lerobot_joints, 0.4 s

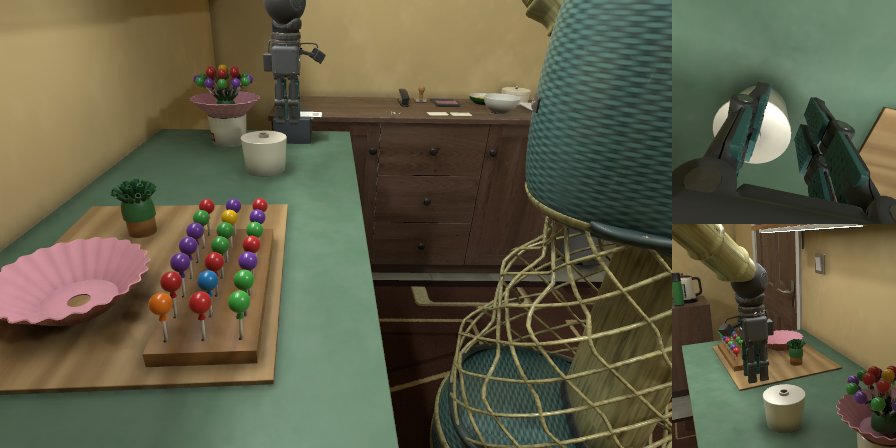R joints 130 15 44 102 -53 -56 43, 721 -4 149, 1 -1 -100, -26 97 -1, 36. Torso joints 612. Camera 372 925 380, 21 -86 -46, -97 -25 2
{"j1.pos": 129.6, "j2.pos": 15.5, "j3.pos": 43.5, "j4.pos": 101.8, "j5.pos": -52.6, "j6.pos": -56.3, "j7.pos": 43.4, "grip.pos": 33, "t1.pos": 612.4}

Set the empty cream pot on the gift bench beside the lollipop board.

{"j1.pos": 125.1, "j2.pos": 15.0, "j3.pos": 43.7, "j4.pos": 92.9, "j5.pos": -52.3, "j6.pos": -59.1, "j7.pos": 37.8, "grip.pos": 33, "t1.pos": 612.4}
